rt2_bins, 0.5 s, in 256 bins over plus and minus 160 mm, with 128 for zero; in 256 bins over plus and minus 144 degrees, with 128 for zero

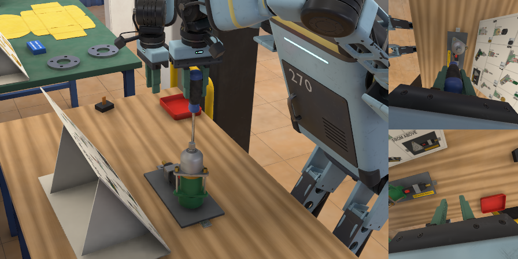R 433 -274 211, 0 0 -100, -1 -100 0, 30. L 430 -30 306, 0 0 -100, 99 -16 0, 29. Base. Camera 925 925 849, -39 -76 -51, -89 45 2

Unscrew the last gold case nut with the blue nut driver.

0 128 128 128 128 128 128 186 128 128 137 128 128 123 255 128 128 128
